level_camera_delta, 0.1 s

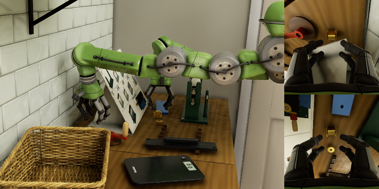R 94 476 1582, 0 100 1, 99 0 10, 44, tips 18 -30 147, 18 30 147, -18 30 147, -18 -30 147. L -156 471 1381, 14 97 22, -83 0 55, 44, tips 18 30 147, 18 -29 146, -18 -30 146, -18 30 146. Base. Camera 1442, 1 26 96, 100 -5 0

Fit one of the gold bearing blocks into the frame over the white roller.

R500500500500500500501t500500500i500501500m500500500r500500500 L500500500500500500501i500500500m500500500r500500500 B500500500
